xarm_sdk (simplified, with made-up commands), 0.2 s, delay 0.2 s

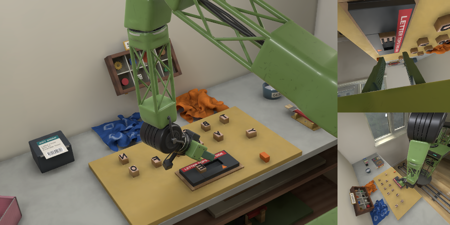R 709 51 85, 16 -71 -69, 98 21 0, 44. Base. Camera -224 659 934, 75 -39 -52, -50 -86 -7
arm.set_servo_cartesian([708.8, 50.7, 85.3, 179.8, 46.3, 102.3])
arm.set_gripper_position(361)
base.move(0.0, 0.0, 0.0)

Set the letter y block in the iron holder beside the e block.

arm.set_servo_cartesian([709.1, 51.1, 84.8, 179.8, 46.1, 102.3])
base.move(-0.5, -35.0, 2.6)
